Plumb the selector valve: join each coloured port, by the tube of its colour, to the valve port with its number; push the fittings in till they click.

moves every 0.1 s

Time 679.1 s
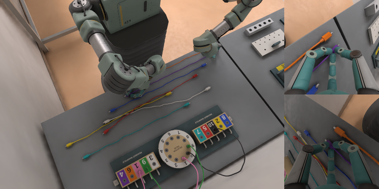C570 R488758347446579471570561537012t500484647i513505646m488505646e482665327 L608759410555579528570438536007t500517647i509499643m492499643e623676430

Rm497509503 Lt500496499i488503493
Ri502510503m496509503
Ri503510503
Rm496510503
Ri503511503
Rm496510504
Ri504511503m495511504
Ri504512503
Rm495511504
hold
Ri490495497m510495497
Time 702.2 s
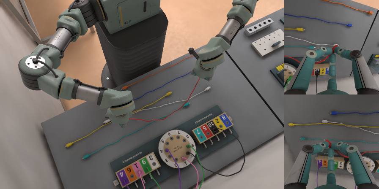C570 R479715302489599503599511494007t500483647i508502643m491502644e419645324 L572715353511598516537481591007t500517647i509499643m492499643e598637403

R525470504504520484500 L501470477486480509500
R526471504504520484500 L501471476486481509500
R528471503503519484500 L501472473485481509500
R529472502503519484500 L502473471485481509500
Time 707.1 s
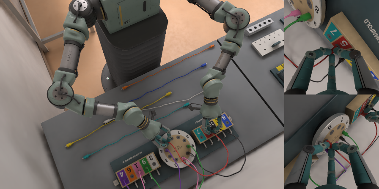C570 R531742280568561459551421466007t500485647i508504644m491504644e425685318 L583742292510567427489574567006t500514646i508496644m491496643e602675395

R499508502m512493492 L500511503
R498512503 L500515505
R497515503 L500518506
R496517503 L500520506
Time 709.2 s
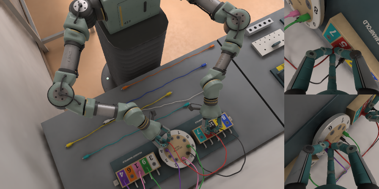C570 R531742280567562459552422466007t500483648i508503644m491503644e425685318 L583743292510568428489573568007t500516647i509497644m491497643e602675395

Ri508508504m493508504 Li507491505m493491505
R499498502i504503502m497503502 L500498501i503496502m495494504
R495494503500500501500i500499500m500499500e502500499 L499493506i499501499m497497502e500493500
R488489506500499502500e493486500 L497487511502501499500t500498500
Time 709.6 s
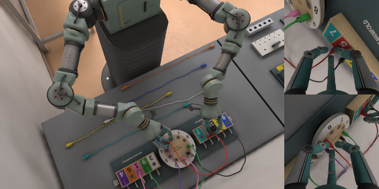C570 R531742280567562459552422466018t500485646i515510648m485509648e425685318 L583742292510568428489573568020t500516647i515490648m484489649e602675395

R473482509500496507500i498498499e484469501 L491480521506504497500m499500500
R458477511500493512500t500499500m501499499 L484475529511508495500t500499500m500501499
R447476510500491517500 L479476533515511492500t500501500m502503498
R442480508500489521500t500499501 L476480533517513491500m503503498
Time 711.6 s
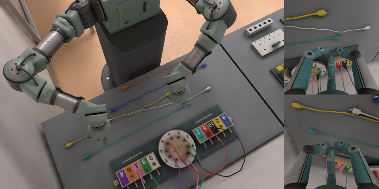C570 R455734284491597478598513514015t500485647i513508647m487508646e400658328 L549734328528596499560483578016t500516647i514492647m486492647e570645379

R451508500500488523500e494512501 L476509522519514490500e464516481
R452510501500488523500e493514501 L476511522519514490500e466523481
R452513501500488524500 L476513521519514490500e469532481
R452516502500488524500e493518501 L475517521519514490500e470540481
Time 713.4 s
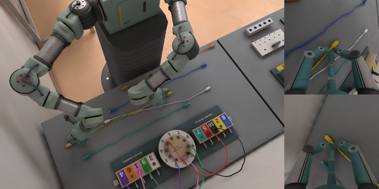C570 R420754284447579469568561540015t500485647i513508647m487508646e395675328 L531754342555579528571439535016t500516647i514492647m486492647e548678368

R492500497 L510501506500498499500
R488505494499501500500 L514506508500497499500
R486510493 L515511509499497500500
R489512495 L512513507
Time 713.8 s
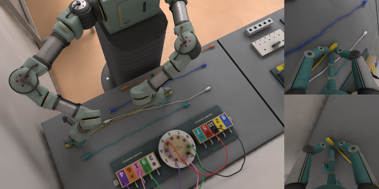C570 R417756282447579469569561539015t500485647i513508647m487508646e393676329 L534755344555578529569438537016t500516647i514492647m486492647e550678368

R493511497 L508513505
R498507500 L504508503500499500500
hold
Ri501502501
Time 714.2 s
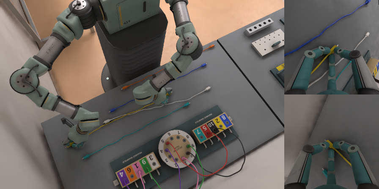C570 R416758281447579469569562539013t500485647i512505646m487506646e393677329 L536758345554579529569438538012t500516647i512495645m488494645e552680369

Ri502503501m500503501 L501502502
Li502496502m498496502
Ri502505502m499504502
Li502495503
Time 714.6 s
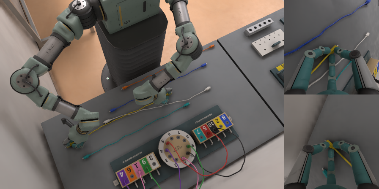C570 R416758281447579469569562539012t500484647i513505645m488505645e393677329 L536758344554579529569438538012t500516647i512495645m488495645e552681369

Ri502506502m498505502 Li487505495m513506495
Rm498505502 Li481509487m519509487
Ri502507503m498506503 Li484508489m516508489
Lt500498499i486505490m514505490
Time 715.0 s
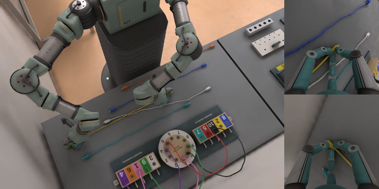C570 R416758281447579469569562539013t500484647i513505646m488506646e393677329 L536759345554578530569438538007t500518647i509499643m492499643e552681369

Ri502508503m497506503 Lt500496499i487502492m513502492
Rm497507503
Ri503508502m496507503
hold
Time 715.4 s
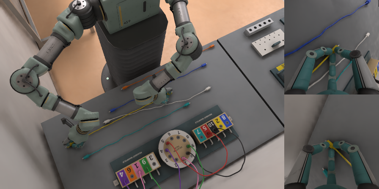C570 R416758281447579469569562539013t500484647i513506646m488506646e393677329 L536759345555578530568438538007t500517647i509499643m491498643e552681369

Ri503509502m496507503
Rm495508503
hold
Ri503509503
Rm494508503
Ri503509503
Rm494508503
Ri489494497m511494495
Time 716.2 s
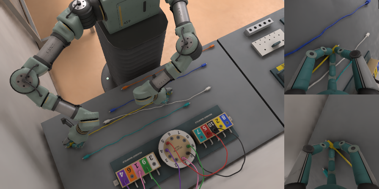C570 R416758281447579469569562538013t500484647i513507646m488507646e393677329 L536759345555578530568438538007t500517647i509499643m491498643e552681369

Ri482490488m518490488
hold
Ri487496492m513495492
Rt500503499i489499494m512497493
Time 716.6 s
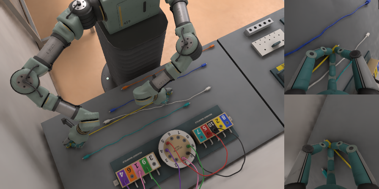C570 R416759281447579469569562539007t500483647i509501643m491502643e393677329 L536759345555578530568438538007t500517647i509498643m492498643e552681369

hold
Rm511497494
hold
hold
hold
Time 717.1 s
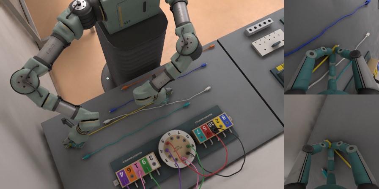C570 R416759281447579469569562539007t500483647i509502644m491502644e393677329 L536759345555578530568438538007t500517647i509498643m492498643e552681369

R501492502 L500492501
R503482502501501499500 L500483500499499501500
R509465503502504497500 L501465498497497503500
R517449504503507494500 L504450497495493505500
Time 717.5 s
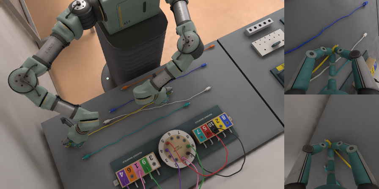C570 R417753282447580471570560538007t500484647i509502644m491502644e393676330 L536754344553579530569439540007t500517647i509498643m491498643e552677369

R526440506504511490500 L509440497493489508500e527455508
R533437507505514486500 L514438497491485510500
R538441506506516484500 L518442496489482512500
R540446505507517483500 L520448496488481513500
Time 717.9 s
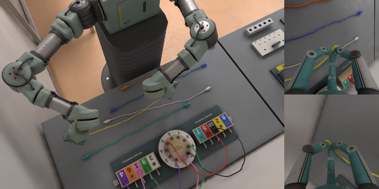C570 R427736283456588482583547530007t500484647i509502644m491502644e394666329 L540736343540587529567451556007t500517647i509498643m491498643e562663372

R540453505507518483500 L522454496488480513500
R540457505507519482500 L523458496488480513500
R541461505507519482500 L523461496488480513500
R542463505508519482500 L524463496487480513500
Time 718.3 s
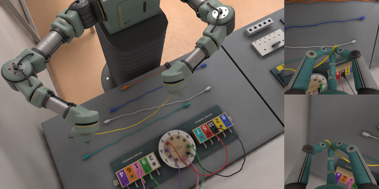C570 R439723285471596496595529515007t500484647i509502644m491502644e399658328 L546723341522595523559468574007t500517647i509498643m491498643e576653379

R543465505508518482500 L525465496487481513500
R545466505507518482500 L526466496487481513500
R546467505507518482500 L527468495488481513500
R548468505507518482500 L527469494488480513500
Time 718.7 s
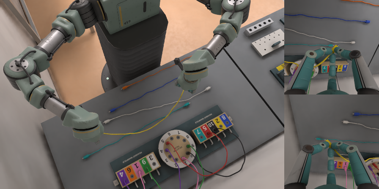C570 R454713286490599508599510498007t500484647i509502644m491502644e404653327 L553714338505599513545486588007t500517647i509498643m491498643e588649389

R550469505507518482500 L528470493488480513500
R553470504506518482500 L529470492487480513500
R556471503505518481500 L531471491486481512500
R559472502505518481500 L533472489485481512500
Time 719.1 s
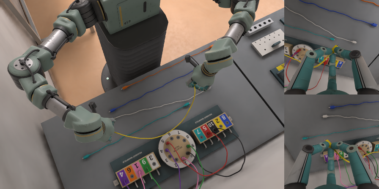C570 R471705287512598514597491479007t500484647i509502644m491502644e409650325 L562705335490599499526504596007t500517647i509498643m491498643e598648398

R563473500504517480500 L534473486484482511500
R566474497503517480500e527496493 L536474483483482510500
R568476492500515480500 L537476479482484508500
R569479487498514480500 L538479476481486507500
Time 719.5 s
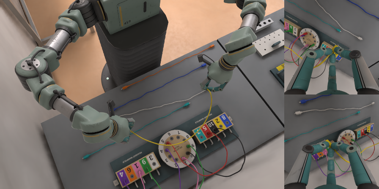C570 R491697285534593513588473462007t500484647i509502644m491502644e416648324 L572697329482596479507523597007t500517647i509498643m491498643e606649407

R569482481494511481500 L539483472480488504500
R568486475491509481500 L540486468479490502500
R567490469488507482500 L539491464478492499500
R564496465485505483500 L539496461477495497500
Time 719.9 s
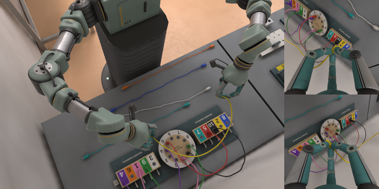C570 R513693277552585501577453457007t500484647i509502644m491502644e426650321 L584693318483588456496544590007t500517647i509498643m491498643e611654411

R562503461483503484500e541518491 L537503459477497494500
R559511459481502485500 L536511458477498492500
R555524461480501487500 L533524461478498491500
R549537465480501489500 L529537465480499491500
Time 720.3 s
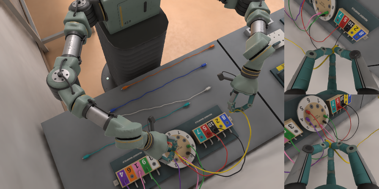C570 R532697264564575485568435466007t500484647i509502644m491502644e438656318 L596697304490577437498563577007t500517647i509498643m491498643e613662410

R538552474483500491500 L523551474483500492500
R528562483486500493500 L516562484487500493500
R517569494490500495500e511547496 L508568494491500495500
R509571502e506542498 L502569502494500497500
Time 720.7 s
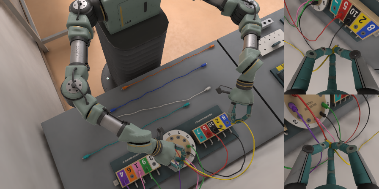C570 R541715258570567475563426475007t500484647i509502644m491502644e444669316 L601716298495568427503573568007t500517647i509498643m491498643e614677411

R502564508496500498500 L498563507496500498500
R498555509 L496554509
R497540509 L496540508
R497527507 L496526506
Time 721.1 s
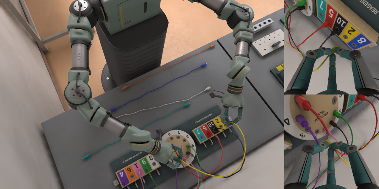C570 R541732260570566474562425477007t500484647i509502644m491502644e443679316 L601732300496566425504575566007t500517647i509498643m491498643e615689414

R497515505 L497514505
L498506503
hold
hold
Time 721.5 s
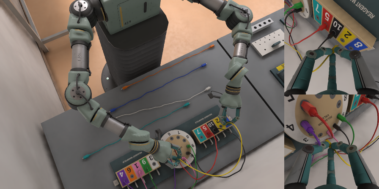C570 R541735261570566474562425477007t500484647i509502644m491502644e443681316 L600735301496566425504575566007t500517647i509498643m491498643e615691415

hold
hold
hold
R499498503 L498498502
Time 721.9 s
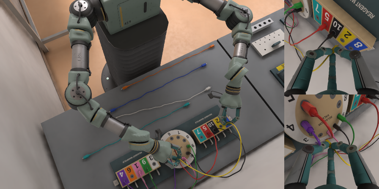C570 R541735261570566474562425477007t500484647i509502644m491502644e443681316 L600735301496566425504575566007t500517647i509498643m491498643e615691415

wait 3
L499498501
hold
hold
R498500502501501500500 L499501501501500500500
R498503502501501501500 L499503501
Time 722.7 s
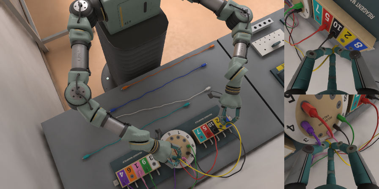C570 R541735261570566474562425477007t500484647i509502644m491502644e442681316 L600735301496566425504575566007t500517647i509498643m491498643e615691415

R498506502502501501500 L498506501502500499500
R498508502502501501500 L498508501502500499500
R499508502502501501500 L498509500502500499500
R499508502 L499509500502500500500
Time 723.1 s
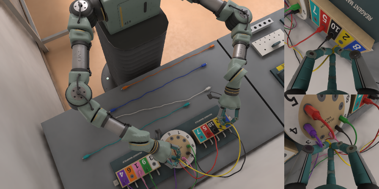C570 R540737261569567474562426475007t500484647i509502644m491502644e443682316 L600738301497568427504573568007t500517647i509498643m491498643e614692414

R499507502 L499508501
R499506502 L499506501
R499505502 L499505502
R499505502 L499505501
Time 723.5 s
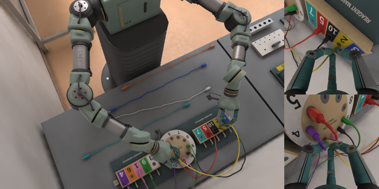C570 R540740261569568475563427474007t500484647i509502644m491502644e443683316 L600740300496569428504572569007t500517647i509498643m491498643e613693413

R499506502 L499505502
R499506502 L499507502
R499508502 L499508502
R499509502 L500509501
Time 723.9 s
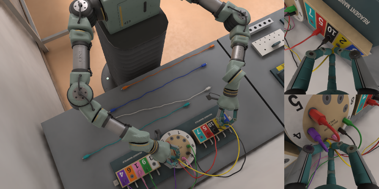C570 R540741261569567474562426474006t500485647i509503644m491503644e444684317 L600741301496568427504573568007t500515647i509497643m491497643e613694413

L500509501t500499500i487505492m513505492
L500508501
hold
Rm511494493
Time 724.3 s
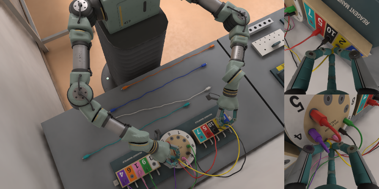C570 R540741261570567474562426475006t500486646i509504644m491504644e444685317 L600742301496568427504573568006t500515647i509496643m491496643e613694413

Ri489496493
hold
R499507502 L500507502
R498510503 L500510503
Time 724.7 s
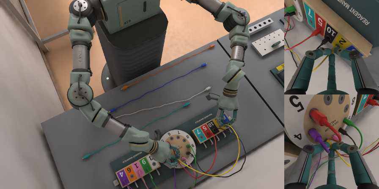C570 R540741261570567474562426475006t500486646i509504643m491504644e444685317 L600742301496568427504573568007t500515647i509496643m491496643e613694413

R497514503 L500514504
R496516503 L500517504
R496518503 L500519505
R497519503 L500520504
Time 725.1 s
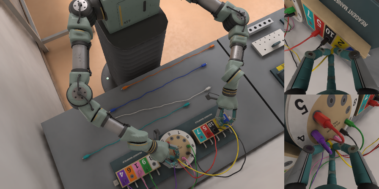C570 R539742261570566474561425475008t500486646i509507644m492507644e443686317 L599743302496567426504574567008t500514647i509493644m491493644e613695414

R498520502 L501520504
R498519502 L501518502
R499517502 L501516502
R500512502 L500511500
